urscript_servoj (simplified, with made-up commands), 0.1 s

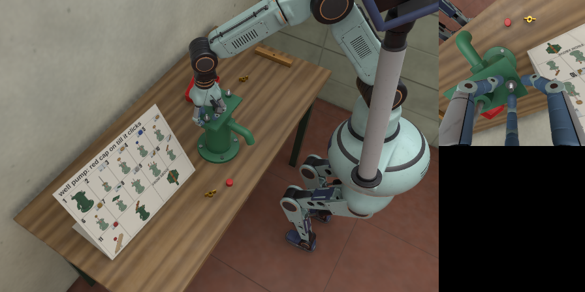R joints -38 23 90 -8 60 12, 399 318 959, 0 -1 -100, 86 51 0, 36, tips 0 -25 146, 23 13 146, -23 14 146. Torso joints 210. Base. Camera -79 982 1897, 32 -50 -80, -84 -54 0
servoj([-0.6718, 0.3972, 1.5710, -0.1312, 1.0423, 0.2014])
rq_move(190)
set_thumb([0.000, -0.025, 0.146])
set_index([0.023, 0.013, 0.146])
set_middle([-0.023, 0.014, 0.146])
set_torso([0.210])
set_base([0.000, 0.000, 0.0000])

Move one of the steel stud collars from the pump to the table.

servoj([-0.6700, 0.4069, 1.5853, -0.1331, 1.0172, 0.2035])
rq_move(204)
set_thumb([0.000, -0.021, 0.146])
set_index([0.019, 0.011, 0.146])
set_middle([-0.019, 0.012, 0.146])
